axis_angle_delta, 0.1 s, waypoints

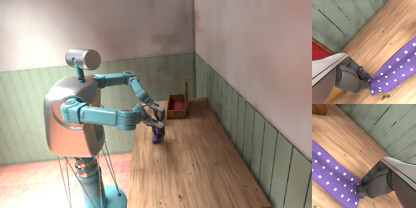R 512 -71 39, 0 0 -100, 100 -7 0, 0, tips 13 37 126, 18 51 125, 5 50 126. L 529 153 39, 0 0 -100, -100 8 0, 0, tips 13 -43 124, 26 -47 125, 4 -48 125. Base. Camera 512 -1332 796, 0 92 -39, 100 -4 -9

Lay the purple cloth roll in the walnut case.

right position: -0.7 0.1 1.5; rotation: -0.18 0.25 -0.95 0.5; thumb: 0.4 2.3 -0.9; index: 0.1 -1.4 -0.6; middle: 0.0 -0.6 -0.3
left position: -0.7 0.0 1.5; rotation: -0.02 0.21 -0.98 0.6; gripper: 0.1; thumb: 0.4 -1.7 -0.7; index: -0.6 1.0 -0.5; middle: 0.1 0.5 -0.2
base: 0.0 0.0 0.0
